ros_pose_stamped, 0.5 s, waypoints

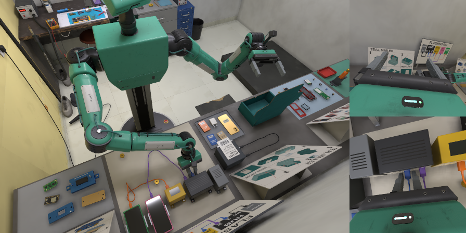R 647 114 878, 49 4 -87, 8 -100 0, 23. L 464 521 1275, 97 -21 -13, -20 -98 7, 110. Base. Camera 892 -95 1816, -53 22 -82, 35 94 2
right_pose: {position: {x: 0.6467, y: 0.1138, z: 0.8777}, orientation: {x: -0.967, y: -0.039, z: -0.251, w: 0.009}}
right_gripper: {position: 0.0232}
left_pose: {position: {x: 0.4644, y: 0.5209, z: 1.2746}, orientation: {x: 0.748, y: -0.053, z: 0.654, w: 0.096}}
left_gripper: {position: 0.1100}
base: {forward: 0.0000, left: 0.0000, turn_left: 0.000}

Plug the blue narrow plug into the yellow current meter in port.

right_pose: {position: {x: 0.6066, y: 0.1006, z: 0.9132}, orientation: {x: -0.969, y: 0.001, z: -0.246, w: -0.003}}
right_gripper: {position: 0.0268}
left_pose: {position: {x: 0.4645, y: 0.5208, z: 1.2746}, orientation: {x: 0.748, y: -0.053, z: 0.655, w: 0.095}}
base: {forward: -0.0003, left: -0.0001, turn_left: 0.000}
